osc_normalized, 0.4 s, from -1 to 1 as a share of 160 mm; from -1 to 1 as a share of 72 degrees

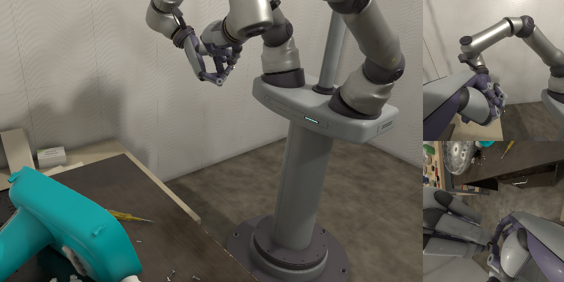R 461 38 1000, -68 74 -4, 40 33 -85, 0, tips 18 42 113, 24 57 114, 6 32 81, -11 28 72. L 491 39 1033, -53 -23 -81, -16 97 -17, 7, tips 16 -39 137, 23 -62 138, 6 -63 138, -11 -29 72. Camera 1171 747 1340, -58 -65 -49, -76 65 5

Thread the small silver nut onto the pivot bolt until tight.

[0.000, 0.000, 0.000, 0.000, 0.000, 0.000, 1.00, 0.000, 0.000, 0.000, 0.000, 0.000, 0.000, 0.000, 0.000, 0.000, 0.000, 0.000, 0.000, 0.004, -0.006, 0.000, 0.297, 0.134, 0.457, 0.69, -0.001, 0.024, 0.000, 0.007, -0.030, 0.000, 0.000, -0.023, 0.000, 0.000, -0.012, 0.078]
